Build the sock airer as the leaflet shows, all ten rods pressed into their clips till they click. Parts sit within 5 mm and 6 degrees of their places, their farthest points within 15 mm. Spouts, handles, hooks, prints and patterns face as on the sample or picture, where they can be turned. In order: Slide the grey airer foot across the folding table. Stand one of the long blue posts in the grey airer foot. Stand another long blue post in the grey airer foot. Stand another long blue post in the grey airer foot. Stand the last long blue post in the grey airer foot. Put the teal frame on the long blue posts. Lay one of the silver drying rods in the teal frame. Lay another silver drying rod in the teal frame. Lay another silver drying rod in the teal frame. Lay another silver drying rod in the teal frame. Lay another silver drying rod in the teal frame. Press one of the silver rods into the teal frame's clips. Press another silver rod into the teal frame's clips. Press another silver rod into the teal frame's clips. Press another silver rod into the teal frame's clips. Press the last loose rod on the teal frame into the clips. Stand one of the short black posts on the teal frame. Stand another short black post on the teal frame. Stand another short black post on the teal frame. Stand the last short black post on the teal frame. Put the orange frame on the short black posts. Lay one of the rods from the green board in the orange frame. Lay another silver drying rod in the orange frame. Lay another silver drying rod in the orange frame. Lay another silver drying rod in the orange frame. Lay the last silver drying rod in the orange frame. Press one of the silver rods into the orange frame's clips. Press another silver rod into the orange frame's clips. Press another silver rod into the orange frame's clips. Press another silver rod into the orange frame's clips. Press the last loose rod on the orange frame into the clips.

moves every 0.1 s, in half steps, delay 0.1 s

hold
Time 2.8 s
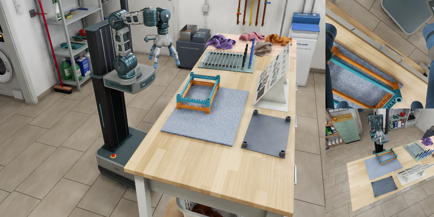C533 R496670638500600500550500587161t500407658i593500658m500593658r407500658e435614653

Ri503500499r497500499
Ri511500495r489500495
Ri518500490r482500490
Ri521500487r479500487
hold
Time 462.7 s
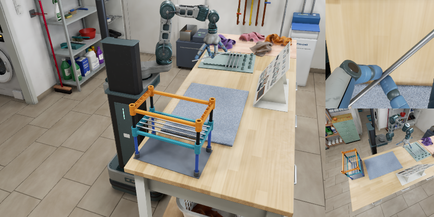C533 R571692697501600500540500408002t500492656i618500643m500513656r382500643e500615700

R442468407499532502500
R446466405501532503500
R452462403501532503500
R459456403499532502500e478502478
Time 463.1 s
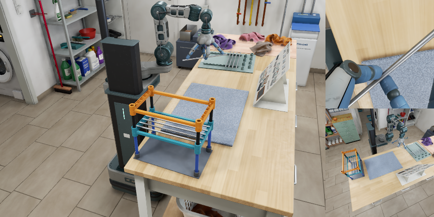C533 R559685677501600501518501402002t500492656i618500643m500513656r382500643e490615697

R465452404499532502500
R472446404499530502500
R483442405499530502500
R492438405500532500500
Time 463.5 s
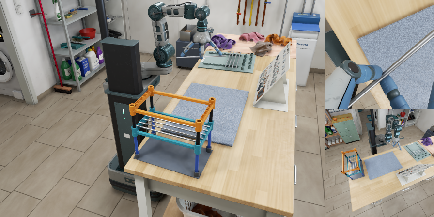C533 R552673657500600500495500400002t500492656i618500643m500513656r382500643e489615692

R500436408500532500500
R508434410500532500500
R511434412500530500500
R512436415500530500500
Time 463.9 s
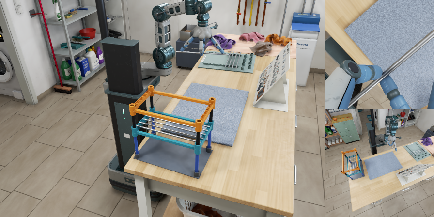C533 R552659638500600500472501404002t500492656i618500643m500513656r382500643e498615681

R511452428500526500500
R508474445499520502500
R507492467499512502500
R505498487
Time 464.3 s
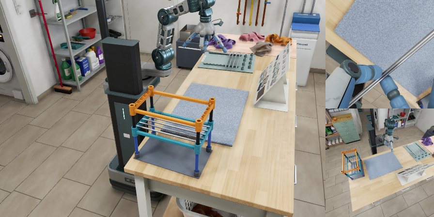C533 R554653626500600501458500409002t500492656i618500643m500513656r382500643e505616671

hold
R500500500498500499500
R500500500
hold
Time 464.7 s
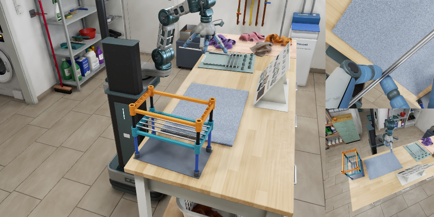C533 R554653626500600500458500409002t500492656i618500643m500513656r382500643e505616670

hold
B496500500
Rt500512493m500477485r507500505 B488500500
B479500500
B471500501
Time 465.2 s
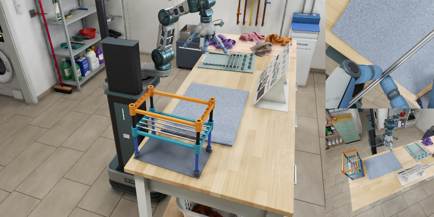C533 R553653623500600500458500409002t500492656i618500643m500513656r382500643e503616666

B463500501
B456500502
B450500502
B444500502
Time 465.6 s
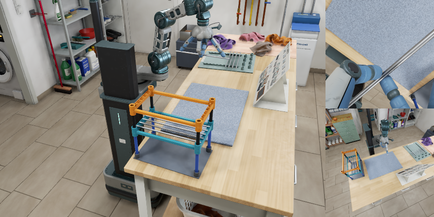C533 R547653607500600500458500409002t500492656i618500643m500513656r383500643e496616649

B439500502
B435500502
B433500502
B431500502
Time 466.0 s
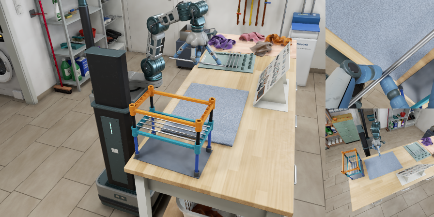C533 R537653582500600500458500409002t500492656i618500643m500513656r383500643e486616623

B430500502
B431500502
B433500502
B435500502
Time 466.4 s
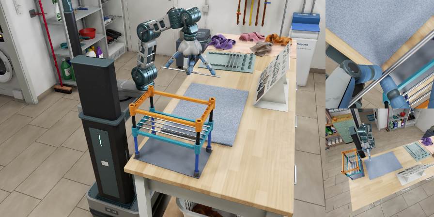C533 R526653554500600500459500409002t500492656i618500643m500513656r383500644e476616595

B438500502
B443500502
Rt500511494 B449500502
B455500501
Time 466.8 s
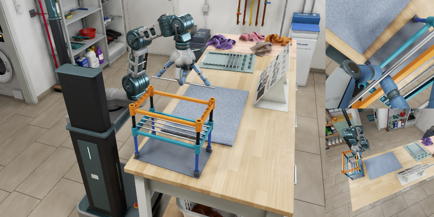C533 R517653530500600500459500409002t500492656i618500643m500513656r383500644e467616572

B462500501
B470500501
B478500501
B486500500
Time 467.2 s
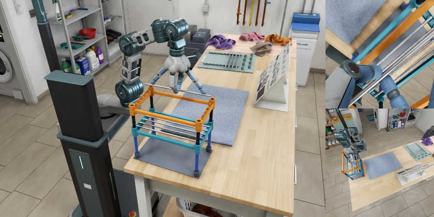C533 R512653516500600500460500409002t500492656i618500643m500513656r383500644e462616559

hold
hold
hold
R491500479 B500500500
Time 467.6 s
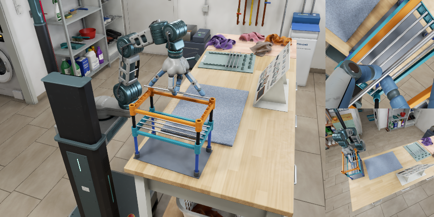C533 R512653514500600500460500408002t500492656i618500643m500513656r383500644e462616558

R481502452
R473504430
R470506423500502500500
R475512435
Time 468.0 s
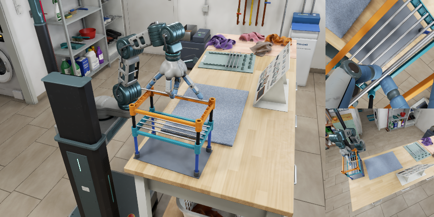C533 R507653504500600500460500408002t500492656i618500643m500513656r383500644e461617550

R484518456
R493514480
hold
hold
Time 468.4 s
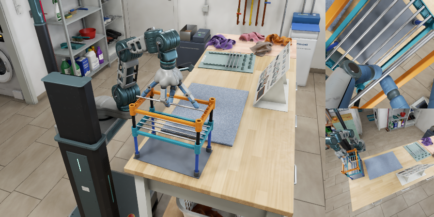C533 R504656496500600500459500409002t500492656i618500643m500513656r383500644e461618547

hold
R495502488
R490506473
R487512470
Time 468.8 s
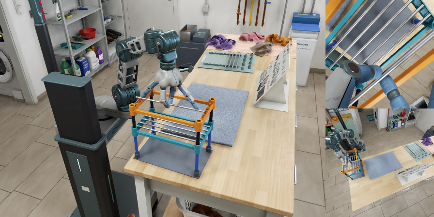C533 R503657493500600500459500409002t500492656i618500643m500513656r383500644e461618546

R491516476
R495516488
R499512495
R500508500
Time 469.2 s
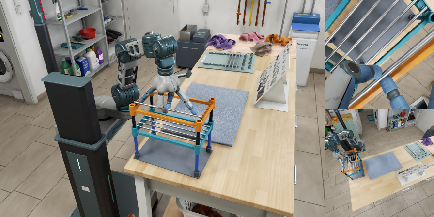C533 R502660490500600500459500409002t500492656i618500643m500513656r383500644e461618545

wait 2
Rm500476484r507500505
hold
R500500500t500506497i497500503m500487493r503500503
R500504500t500501500i499500500m500501500r499500500
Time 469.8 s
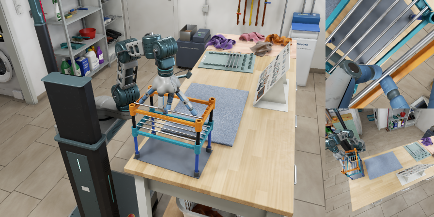C533 R502660490500600500459500409002t500492657i618500643m500513656r383500644e460618545

R498506499t500498500m500502500
Rt500496500i501500499m500504500r503500502
R500496500t500491500m500505500r503500502
R500488500t500491500i504500497m500505500r500500499
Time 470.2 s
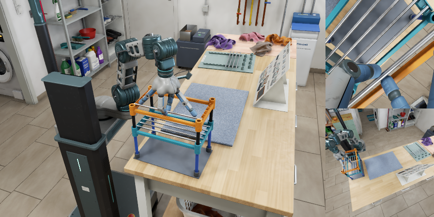C533 R502661490500600500459500409009t500488657i618500643m500517656r383500645e460618545

R500480500t500494500i504500496m500501500r493500494
R500472500i504500496m500500501r492500494
R499474502
Ri502500498r497500498
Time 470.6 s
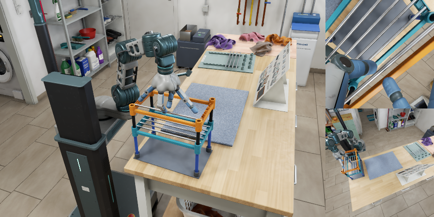C533 R502656490500600500459500409020t500481657i623500640m500519657r378500640e461618543

hold
R500500500
hold
hold
R506500522500494500500m500499500
